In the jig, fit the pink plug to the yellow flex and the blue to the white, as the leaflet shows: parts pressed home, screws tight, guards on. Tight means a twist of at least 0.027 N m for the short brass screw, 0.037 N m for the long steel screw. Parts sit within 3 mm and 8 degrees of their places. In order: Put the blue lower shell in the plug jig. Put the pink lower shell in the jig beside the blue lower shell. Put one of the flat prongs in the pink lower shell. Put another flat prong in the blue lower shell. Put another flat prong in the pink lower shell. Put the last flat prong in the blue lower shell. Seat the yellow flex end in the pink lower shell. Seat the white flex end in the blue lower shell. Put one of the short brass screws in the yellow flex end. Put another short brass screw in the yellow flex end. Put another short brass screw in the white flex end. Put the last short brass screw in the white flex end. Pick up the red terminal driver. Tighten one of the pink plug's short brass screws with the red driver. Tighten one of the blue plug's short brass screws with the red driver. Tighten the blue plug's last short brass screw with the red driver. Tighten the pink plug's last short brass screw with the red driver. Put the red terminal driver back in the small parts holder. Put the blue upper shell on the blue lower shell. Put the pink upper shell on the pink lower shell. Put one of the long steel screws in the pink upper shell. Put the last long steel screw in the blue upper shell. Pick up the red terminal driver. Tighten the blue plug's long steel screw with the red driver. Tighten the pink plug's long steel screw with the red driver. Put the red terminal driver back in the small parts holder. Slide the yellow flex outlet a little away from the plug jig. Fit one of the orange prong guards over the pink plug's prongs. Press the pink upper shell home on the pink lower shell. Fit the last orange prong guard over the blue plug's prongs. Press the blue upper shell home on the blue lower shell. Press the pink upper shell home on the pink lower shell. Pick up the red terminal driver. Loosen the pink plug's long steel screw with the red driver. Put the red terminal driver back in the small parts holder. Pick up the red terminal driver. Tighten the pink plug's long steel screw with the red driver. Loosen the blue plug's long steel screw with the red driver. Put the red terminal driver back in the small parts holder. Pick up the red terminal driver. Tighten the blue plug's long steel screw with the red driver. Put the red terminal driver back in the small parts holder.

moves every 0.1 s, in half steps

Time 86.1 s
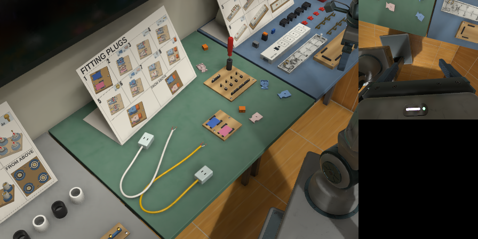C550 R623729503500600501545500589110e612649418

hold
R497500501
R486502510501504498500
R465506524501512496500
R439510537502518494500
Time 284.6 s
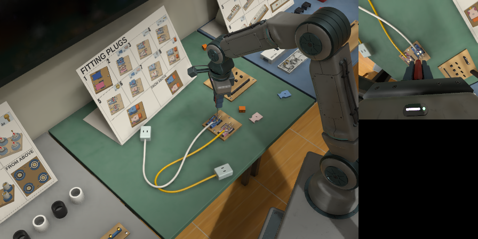C550 R526768494499600501470499595020e577658444

R500504500500424500500
R500504500500470500500
R501504496
hold
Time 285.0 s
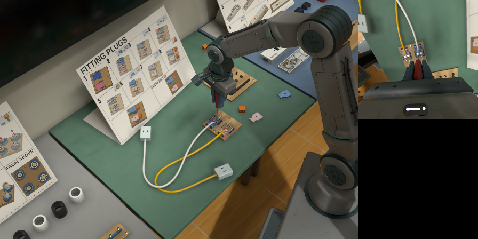C550 R526769494499600501440499580020e578658445

R501504496500510500500
R500506500498518499500
R500506500498514499500
hold
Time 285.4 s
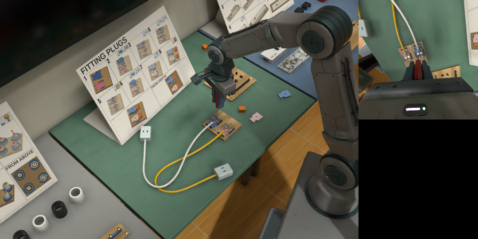C550 R526769494499600501446499584020e578658445

hold
hold
R500504500498492499500
R500504500500484500500
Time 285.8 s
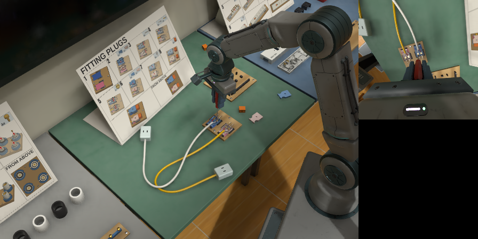C550 R526769494499600501443499582020e578658445

R500502500500488500500
R500500500
R500496500
R500492500500500500500
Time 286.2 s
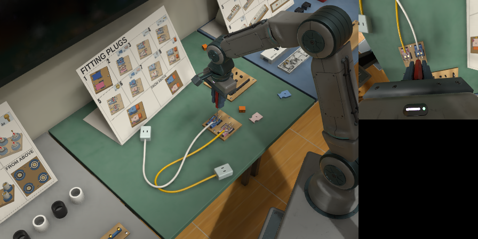C550 R526768494499600501440499580020e579658445

hold
hold
hold
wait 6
R500502500498498499500
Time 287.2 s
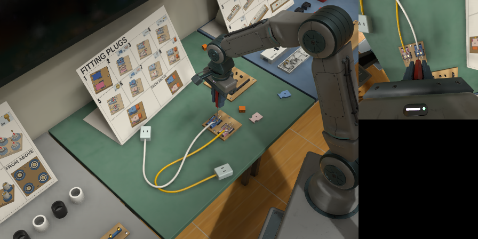C550 R526768494499600501440499580020e579658445

R500504500
R499506502
R500506500
R501504496
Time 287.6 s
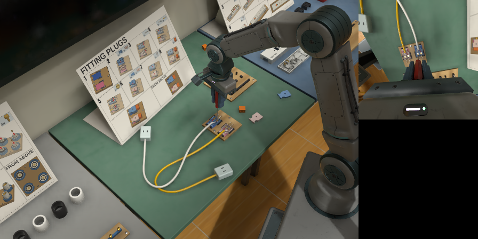C550 R526769494500600500439500579020e578658446

R502502494
R501504498
R499504502498502499500
R499502502498510499500
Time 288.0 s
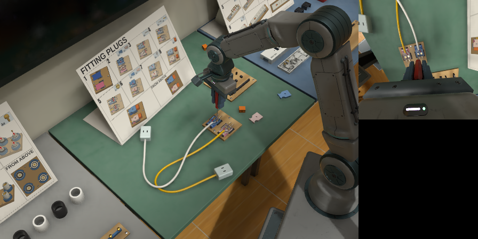C550 R526769494499600500440500580020e578658446

R500502500500518500500
R501502498500514500500
hold
hold
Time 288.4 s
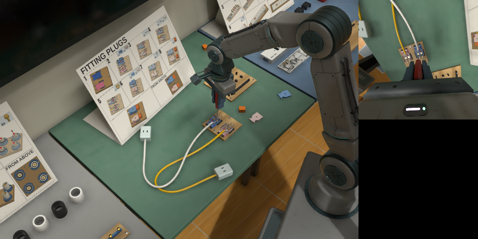C550 R526769494499600500447499585020e578658445

R500502500500550500500
R500502500500600500500
R500502500498624499500
R500502500498626499500
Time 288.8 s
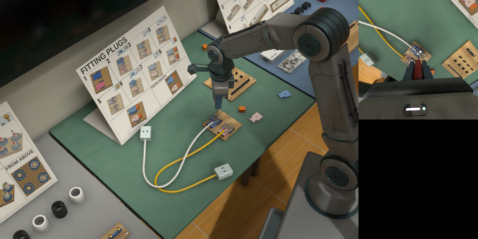C550 R526769494499600501510500600020e576658443

R500502500498628499500
R500502500500628500500
R500502500500628500500
R500502500500626500500e475504479
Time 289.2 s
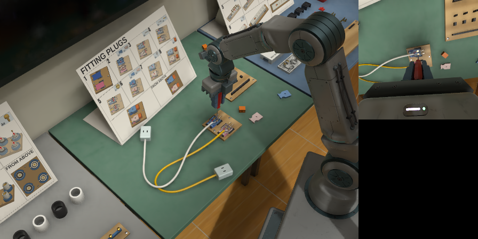C550 R526769494499600501584500554020e573658440

R500502500498626499500
R500502500500628500500
R500502500499628502500
R500502500499626502500
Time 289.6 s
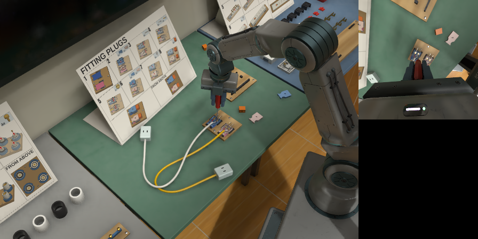C550 R526769494499600501595501468020e568659436

R500502500500626500500
R500502500500618500500
R500498500
R500494500500506500500
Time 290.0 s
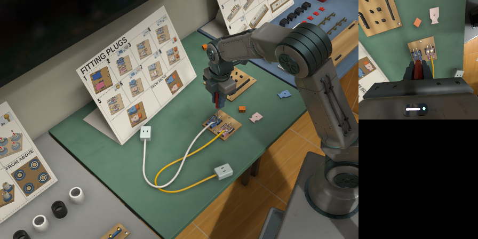C550 R526769494500600501558501418020e565660432

R500492500500442500500
R500494500500400500500
R499498502499378502500
R499500502500374500500
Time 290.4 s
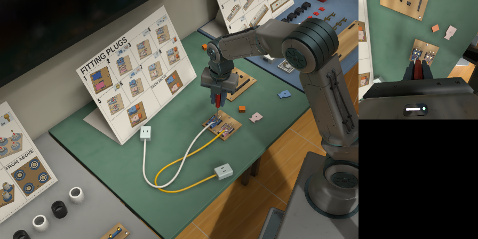C550 R526768494499600501593501465020e568659435

R500500500500374500500
R499500497500374500500
R500500500500374500500
R500500500500374500500
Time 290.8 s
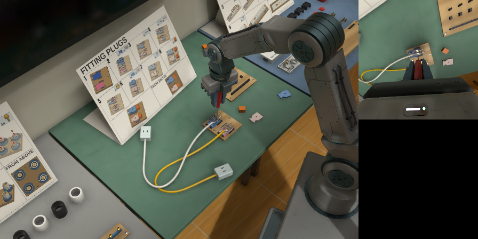C550 R526768494499600501580500560020e572658439

R500500500500374500500
R498500499500374500500
R498498499500374500500
R500498500501374498500
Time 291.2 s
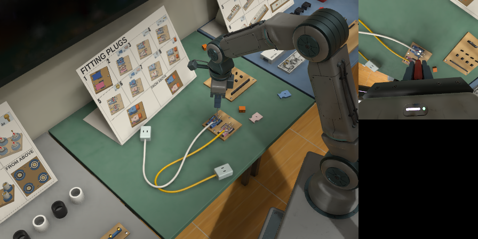C550 R526768494499600500503500600020e576658442

R500502500500374500500
R500504500500382500500
R500504500500424500500
R501504498500470500500
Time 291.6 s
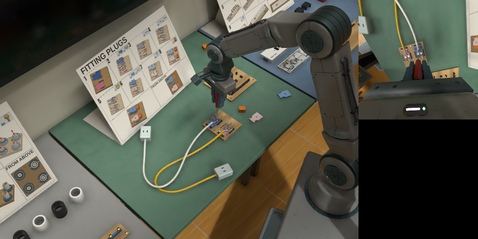C550 R526769494500600500441500581020e578658445

R501504496
R504502495
R503504497500510500500
R500504500498518499500
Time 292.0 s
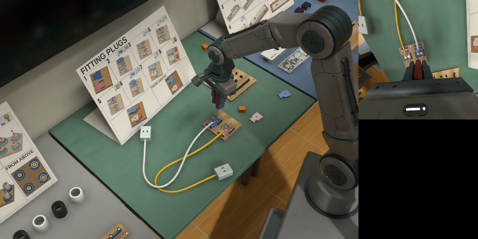C550 R526769494499600501443499582020e578658445

hold
R500502500499506497500
hold
hold
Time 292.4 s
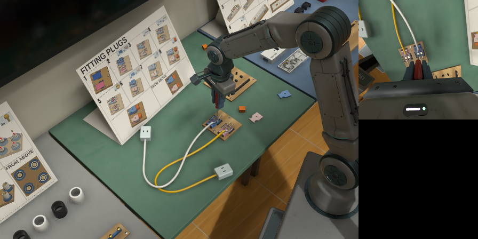C550 R526769494500600501447499585020e578658445

hold
R500502500500550500500
R500502500500600500500
R500502500498626499500
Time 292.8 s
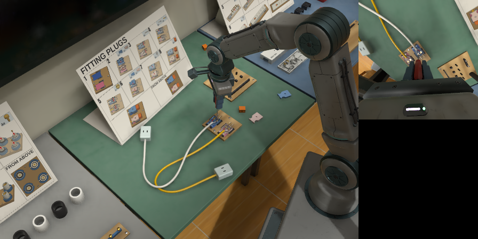C550 R526769494499600501488499599020e577658444

R500502500498628499500
R500502500498628499500
R500502500500628500500
R500502500500628500500
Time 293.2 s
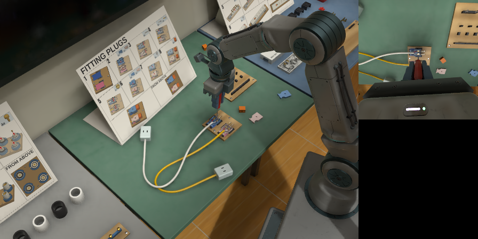C550 R526769494499600501570500571020e573658440

R500502500500626500500e475504479
R500504500500626500500
R500504500500626500500
R500502500499628502500
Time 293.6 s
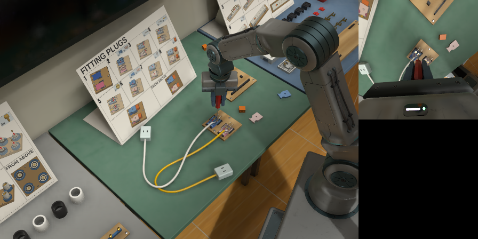C550 R526769494500600501600500501020e569659436

R502502501499628502500
R500504500500628500500
R500504500500618500500
R500502500500576500500
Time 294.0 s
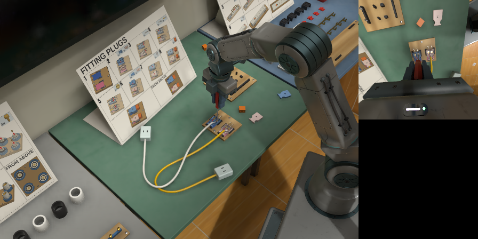C550 R526769494500600501559501419020e565660432

R500502500500532500500
hold
hold
R500502500500488500500
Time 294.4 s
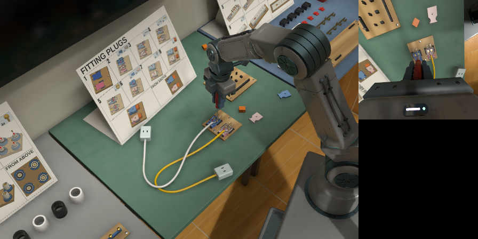C550 R526769494500600501554501416020e564660432

R500500500500480500500
R500494500500484500500
R500490500500486500500
R500488500500452500500
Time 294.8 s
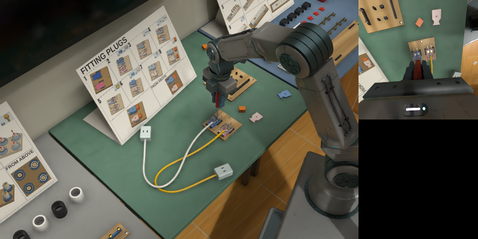C550 R526768494500600501565501424020e565660432

R503490499500414500500
R506492496500392500500
R509494490500388500500
R510496489500388500500
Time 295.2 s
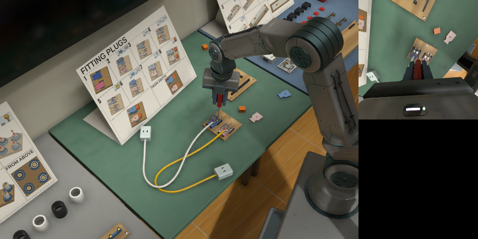C550 R527767493499600501598501480020e570658434

R513498485498388499500
R516498484498388499500
R516498482500388500500
R516498482500388500500
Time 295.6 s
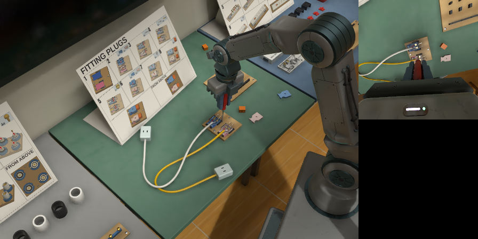C550 R530766490499600501583500556020e577656435

R516500482500388500500
R516502482498388499500
R516502484500388500500
R513504485500388500500
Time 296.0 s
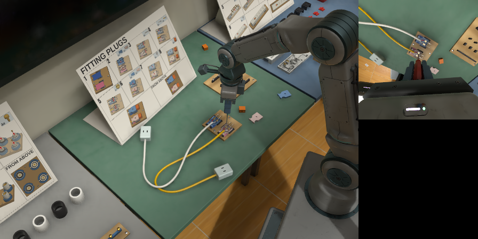C550 R534767486499600500508500600020e581654435

R513504487500388500500
R509504490500388500500
R506504494500394500500
R503504497500432500500
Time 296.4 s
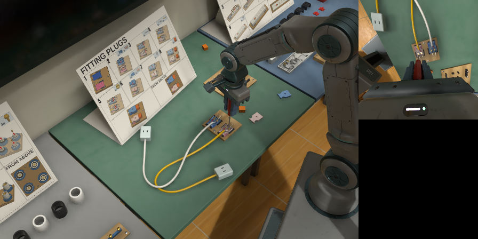C550 R535768484499600500443500583020e584654436

R502502501500472500500
R500500500
hold
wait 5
R499502502
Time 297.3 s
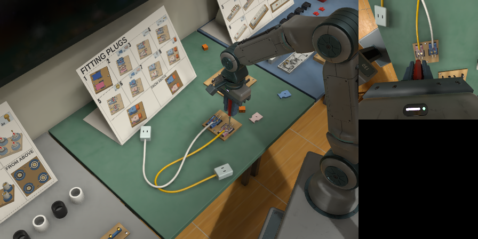C550 R536768484499600500434500575020e584654436

R499504504502502501500
hold
R500504500
R503504497
